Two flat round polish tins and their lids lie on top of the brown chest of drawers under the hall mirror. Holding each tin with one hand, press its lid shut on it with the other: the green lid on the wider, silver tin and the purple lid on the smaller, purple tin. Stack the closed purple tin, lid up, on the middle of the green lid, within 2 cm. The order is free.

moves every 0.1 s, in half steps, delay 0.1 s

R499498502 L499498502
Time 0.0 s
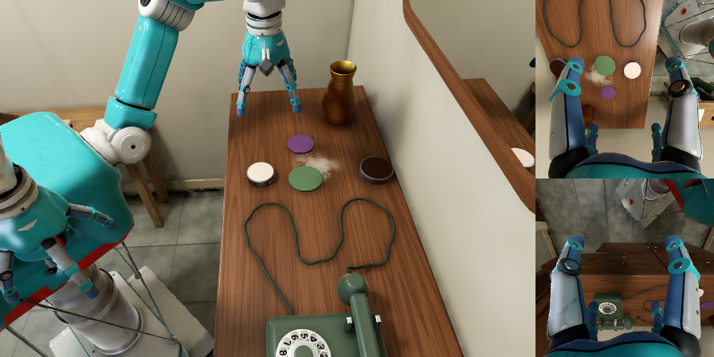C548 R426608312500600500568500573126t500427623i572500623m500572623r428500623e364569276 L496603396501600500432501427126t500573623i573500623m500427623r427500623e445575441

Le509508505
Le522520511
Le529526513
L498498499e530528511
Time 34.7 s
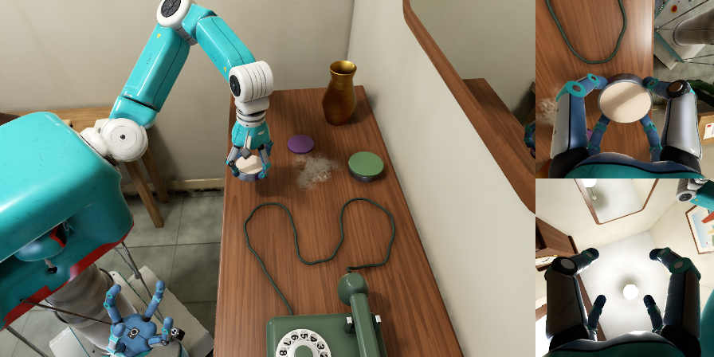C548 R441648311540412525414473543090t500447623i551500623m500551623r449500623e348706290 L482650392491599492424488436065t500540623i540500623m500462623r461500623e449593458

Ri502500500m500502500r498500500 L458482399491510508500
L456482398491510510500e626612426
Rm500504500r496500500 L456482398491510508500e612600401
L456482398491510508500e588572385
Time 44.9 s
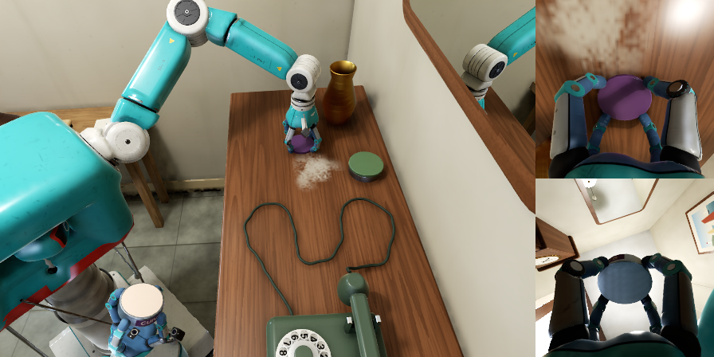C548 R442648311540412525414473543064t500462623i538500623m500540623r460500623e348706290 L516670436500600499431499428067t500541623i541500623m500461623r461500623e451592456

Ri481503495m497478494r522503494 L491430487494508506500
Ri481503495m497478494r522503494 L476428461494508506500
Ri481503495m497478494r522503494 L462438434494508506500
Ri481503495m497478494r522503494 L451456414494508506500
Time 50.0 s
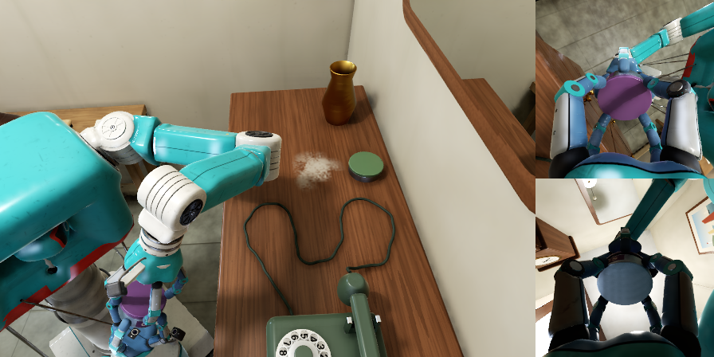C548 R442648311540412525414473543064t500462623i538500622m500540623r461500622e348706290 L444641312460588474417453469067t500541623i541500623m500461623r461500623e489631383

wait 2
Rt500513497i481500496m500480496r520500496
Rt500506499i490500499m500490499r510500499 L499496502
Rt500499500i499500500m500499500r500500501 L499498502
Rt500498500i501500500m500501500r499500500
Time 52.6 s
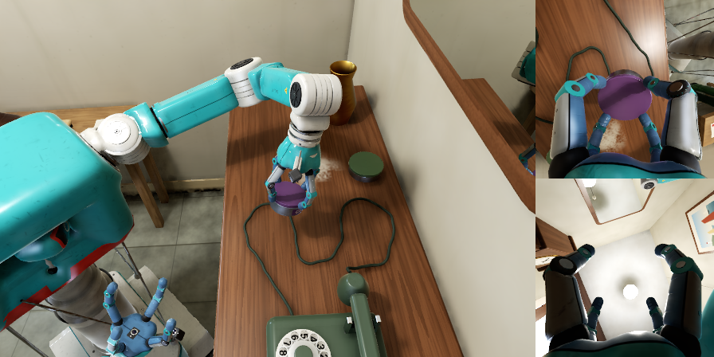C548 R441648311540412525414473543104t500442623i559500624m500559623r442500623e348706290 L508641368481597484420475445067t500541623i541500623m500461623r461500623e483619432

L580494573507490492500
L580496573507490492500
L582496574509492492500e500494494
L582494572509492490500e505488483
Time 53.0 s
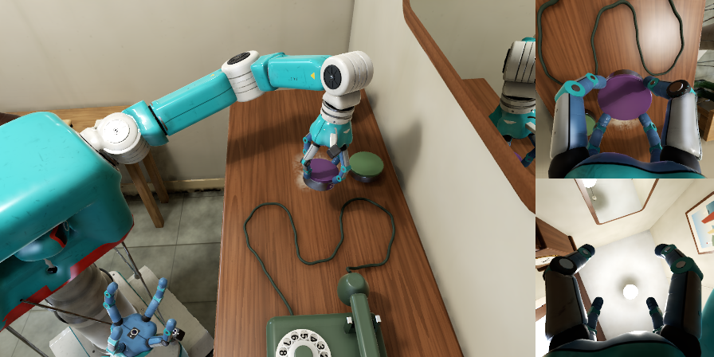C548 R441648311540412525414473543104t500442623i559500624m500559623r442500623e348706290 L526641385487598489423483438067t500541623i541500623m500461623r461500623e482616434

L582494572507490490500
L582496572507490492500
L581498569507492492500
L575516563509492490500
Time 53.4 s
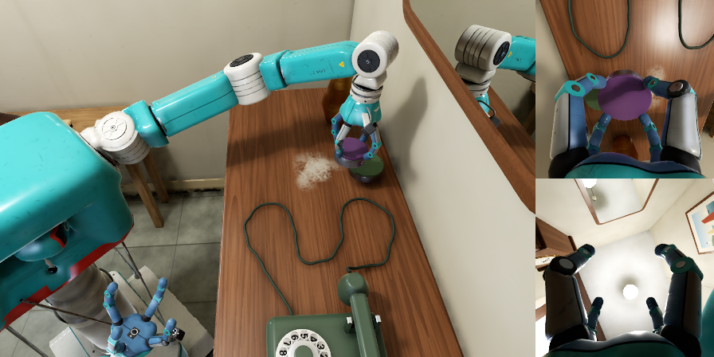C548 R441648311540412525414473543104t500442623i559500624m500559623r442500623e348706290 L544641401493600493427490432067t500541623i541500623m500461623r461500623e484615429

L564536556509490490500
L541554536507492492500
L517562512506494494500
L503552503
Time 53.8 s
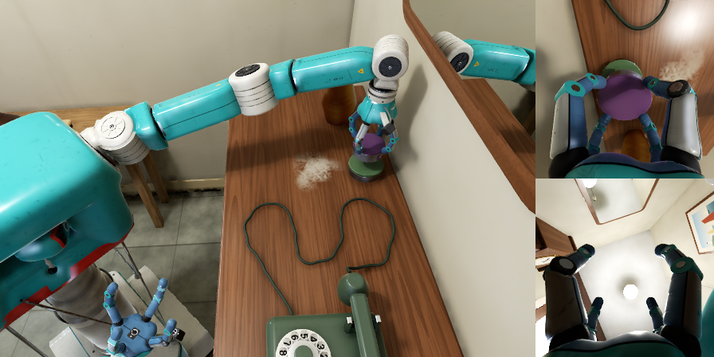C548 R442648311540412525414473543104t500442623i559500624m500559623r442500623e348706290 L555650411498600499431498428067t500541623i541500623m500461623r461500623e487616420

L500532500
L498516499
L500508500
hold
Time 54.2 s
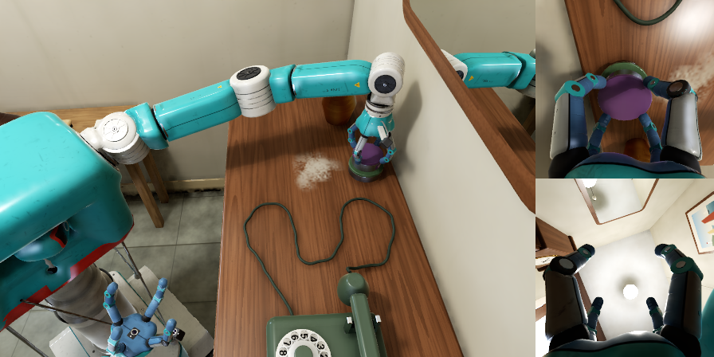C548 R442648311540412525414473543104t500442623i559500624m500559623r442500623e348706290 L555657411500600500432500427067t500541623i541500623m500461623r461500623e487620424

L498498499
hold
hold
Lt500490498i484501497m500515497r516501497
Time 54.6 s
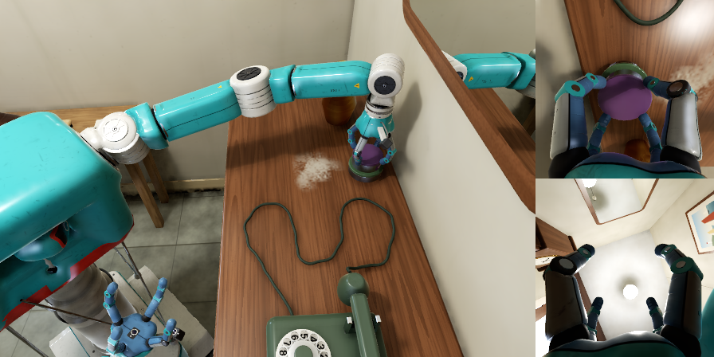C548 R441648311540412525414473543104t500442623i559500624m500559623r442500623e348706290 L555658411500600500432500427067t500541623i541500623m500461623r460500623e487620425

L499498502t500497499i494500499m500505499r505500499
Lt500501500i501500500m500499500r499500500
Lt500502500i502500500m500498500r498500500
Lt500503500i503500500m500497500r497500500
L498498499t500504500i504500500m500496500r496500500
Lt500511500i511500500m500488500r488500500
Lt500518500i519500500m500480500r480500500
Lt500524500i524500500m500475500r475500500
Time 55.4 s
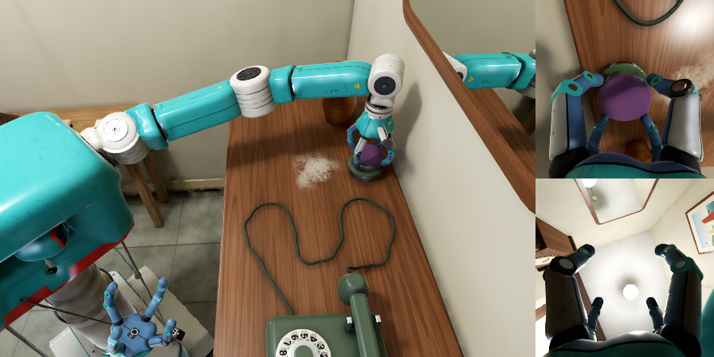C548 R441648311540412525414473543104t500442623i559500624m500559623r442500623e348706290 L555658411500600500431500427080t500548623i547500623m500454623r454500623e487620425

Lt500516501i519500500m500479500r480500500
hold
Lt500503500m500496500
Lr499500500
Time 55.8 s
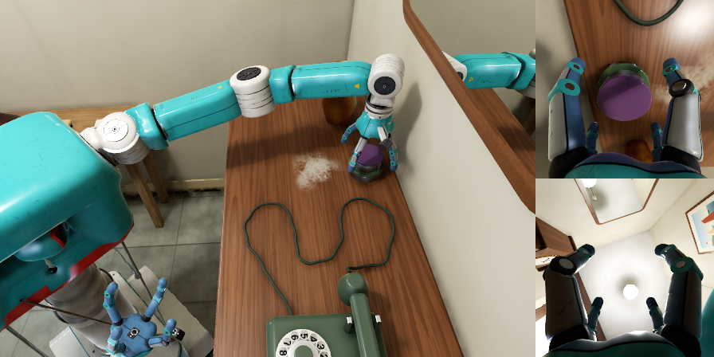C548 R441648311540412525414473543104t500442623i559500624m500559623r442500623e348706290 L555658411500600500432499427126t500571624i572500623m500428623r428500623e487620425

hold
hold
hold
L499496502
L499490502
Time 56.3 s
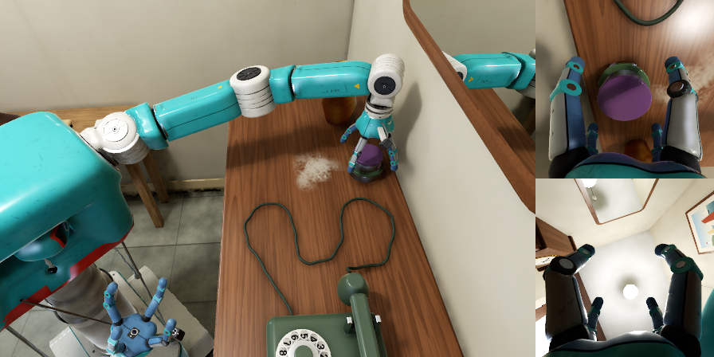C548 R441648311540412525414473543104t500442623i559500624m500559623r442500623e348706290 L555658411500600500432499427126t500573623i573500623m500427623r427500623e487620425

L497482501
L490468499
L481454500
L460442500
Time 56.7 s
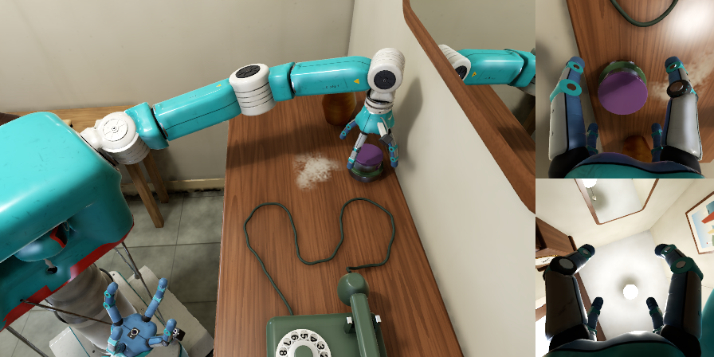C548 R442648311540412525414473543104t500442623i559500624m500559623r442500623e348706290 L554653411500600500432500427126t500573623i572500623m500427623r427500623e486619425

L441436501
L430434501
L430438501
L441448501500500500500
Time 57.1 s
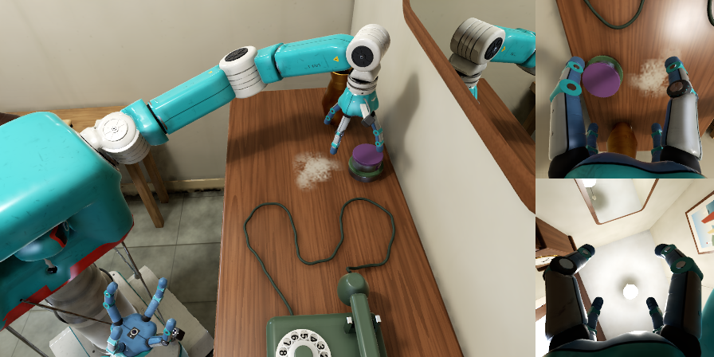C548 R441648311540412525414473543104t500442623i559500624m500559623r442500623e348706290 L542640410500600500431500427126t500573623i572500623m500427623r427500623e481614435

L454460500
L471474499
L484484499
L492490500
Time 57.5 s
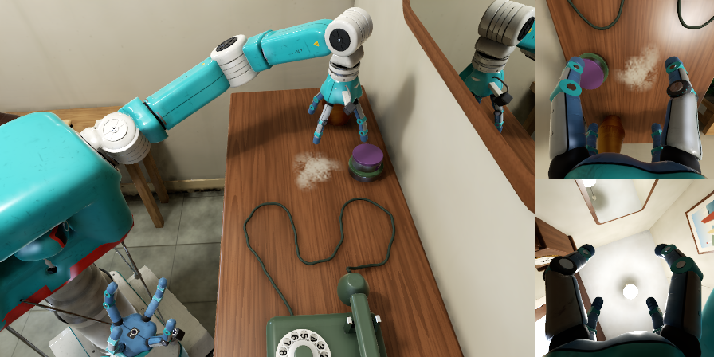C548 R441648311540412525414473543104t500442623i559500624m500559623r442500623e348706290 L533633410500600500431500427126t500573623i572500623m500427623r427500623e476611441

hold
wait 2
L499498502
hold
L499500502
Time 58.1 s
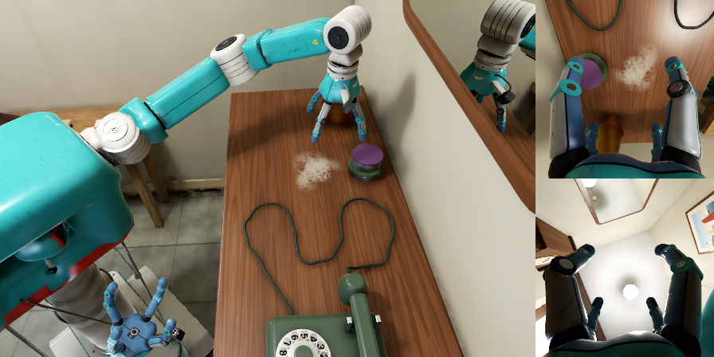C548 R441648311540412525414473543104t500442623i559500624m500559623r442500623e348706290 L533633410500600500431500427126t500573623i572500623m500427623r427500623e476610442

hold
L499498502
hold
hold
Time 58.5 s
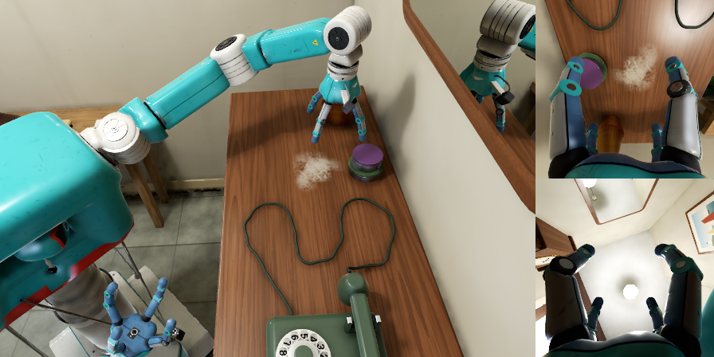C548 R441648311540412525414473543104t500442623i559500624m500559623r442500623e348706290 L533633410500600500431500427126t500573623i572500623m500427623r427500623e476610442

hold
hold
hold
hold
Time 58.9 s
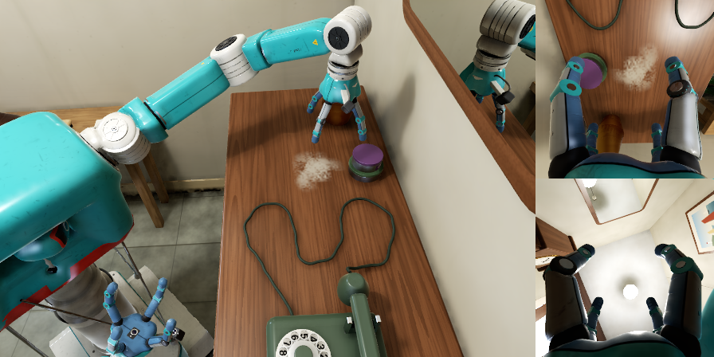C548 R441648311540412525414473543104t500442623i559500624m500559623r442500623e348706290 L533633410500600500431500427126t500573623i572500623m500427623r427500623e476610442

hold
hold
hold
hold
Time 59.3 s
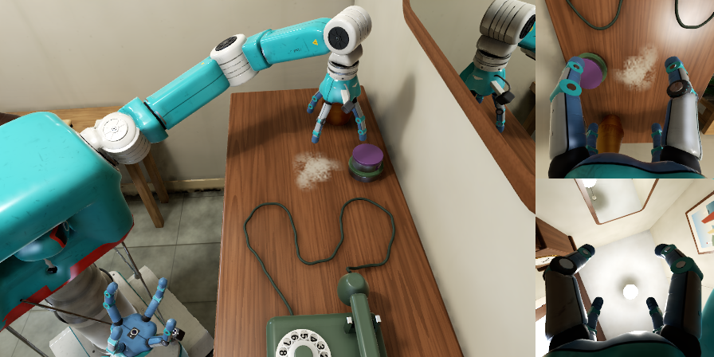C548 R441648311540412525414473543104t500442623i559500624m500559623r442500623e348706290 L533633410500600500431500427126t500573623i572500623m500427623r427500623e476610442

done
